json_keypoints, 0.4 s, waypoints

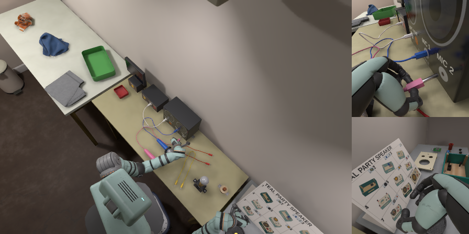R 534 -296 292, 66 30 -69, 26 -95 -17, 13, tips 14 21 90, 14 58 92, 5 36 63. L 511 301 27, 52 15 -84, 32 -95 4, 3, tips 15 -27 91, 16 -49 92, 5 -38 53. Base. Camera 136 -146 1464, 28 39 -88, 86 -50 6
{"right": {"points": [454.5, -332.6, 374.8, 529.5, -280.5, 295.3, 538.1, -312.2, 289.6], "thumb": [14.2, 21.0, 90.5], "index": [14.1, 57.7, 91.9], "middle": [5.3, 36.2, 62.6]}, "left": {"points": [448.0, 283.0, 128.2, 514.4, 289.5, 27.8, 506.9, 311.6, 27.0], "thumb": [15.4, -27.1, 90.6], "index": [15.6, -48.6, 91.8], "middle": [5.1, -37.6, 52.8]}, "base": [0.0, 0.0, 0.000]}

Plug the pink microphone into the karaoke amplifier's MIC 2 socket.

{"right": {"points": [454.7, -332.6, 374.8, 529.7, -280.4, 295.2, 538.4, -312.5, 289.4], "thumb": [13.4, 20.6, 90.3], "index": [14.1, 58.3, 92.4], "middle": [5.3, 36.2, 61.9]}, "left": {"points": [447.7, 284.6, 127.8, 513.5, 292.7, 27.3, 507.0, 311.6, 26.5], "thumb": [16.5, -34.4, 87.4], "index": [16.4, -42.8, 89.2], "middle": [5.1, -37.5, 53.3]}, "base": [-0.1, 0.0, 0.000]}
